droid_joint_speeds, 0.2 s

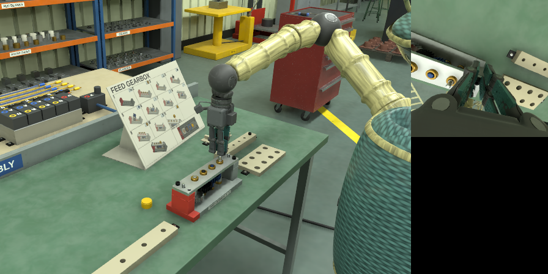R joints 124 24 71 113 -62 -76 73, 596 56 932, -1 0 -100, 11 -99 0, 12. Torso joints 453. Base. Camera -40 1022 1527, 52 -73 -44, -80 -60 4

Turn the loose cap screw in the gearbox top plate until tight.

[0.29, -0.03, -0.32, 0.07, 0.17, 0.23, 1.98, 1.00, 0.000, 0.000, 0.000, 0.00]
